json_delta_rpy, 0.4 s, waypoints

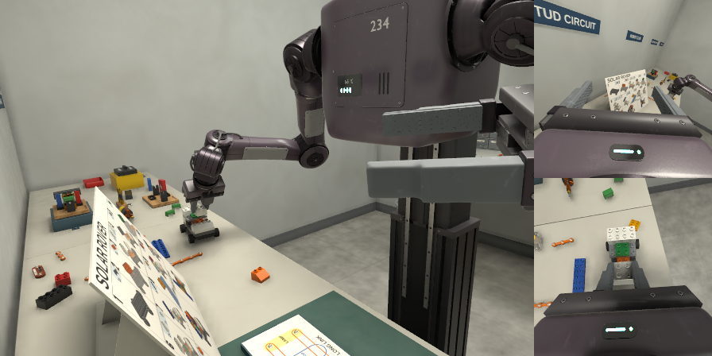R 282 -507 905, -5 -64 -76, -100 8 0, 30. L 415 275 1189, 55 -83 -7, -81 -56 16, 110. Base. Camera 625 431 1233, -52 -82 -25, -84 55 -6

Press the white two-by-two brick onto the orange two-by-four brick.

{"right": {"position": {"x": -0.3, "y": -20.9, "z": -17.7}, "rotation": {"roll": -0.3, "pitch": -0.2, "yaw": -1.0}, "grip": 0.00}, "left": {"position": {"x": -0.2, "y": -0.7, "z": 0.3}}, "base": {"forward": 0.1, "left": 0.3, "turn_left": 0.0}}
